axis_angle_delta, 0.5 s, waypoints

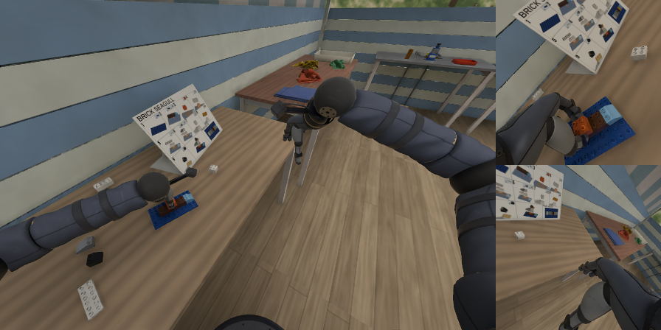R 545 -197 243, 0 0 -100, 100 0 0, 96, tips 15 -12 123, 21 106 124, 4 106 125, -13 107 122, -28 104 102. L 539 228 43, 2 0 -100, -86 -50 -2, 25, tips 14 -25 124, 23 -65 125, 6 -65 124, -10 -43 56, -22 -41 51. Base. Camera 129 -11 562, 74 -8 -67, -11 -99 0

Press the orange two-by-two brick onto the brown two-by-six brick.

right position: 0.3 0.1 -0.1; rotation: -0.33 0.94 -0.01 0.2
left position: -0.1 0.0 -0.2; rotation: 0.13 0.96 -0.24 1.0; gripper: 1.1; thumb: 0.3 -2.8 -0.9; index: -0.1 1.2 -0.4; middle: 0.0 1.3 -0.5; ring: 0.0 0.0 0.0; little: 0.0 0.0 0.0
